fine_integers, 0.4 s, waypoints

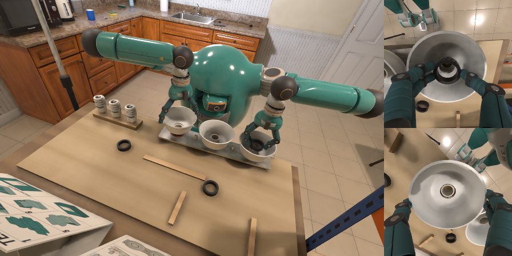R 315 -101 1012, 0 0 -100, -67 74 0, 126, tips 0 -77 144, 12 75 145, -12 75 145. L 328 220 985, -1 1 -100, 18 98 1, 45, tips 0 31 145, 12 -31 146, -12 -31 146. Base. Camera 878 64 1462, -74 -14 -65, -26 96 9
31542,-10062,101186,11342,-29254,-33,12610,0,-7707,14402,1151,7475,14482,-1151,7461,14522,32828,22026,98546,-2813,-31189,-110,4508,0,3111,14495,1152,-3131,14642,-1151,-3084,14619,0,0,0

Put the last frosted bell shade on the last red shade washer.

31523,-10068,98963,11338,-29255,-41,11967,0,-5120,15096,1151,5649,14996,-1151,5661,15023,32820,22015,98561,-2815,-31190,-111,3052,0,1024,13899,1152,-1364,14241,-1152,-1514,14236,-6,0,1
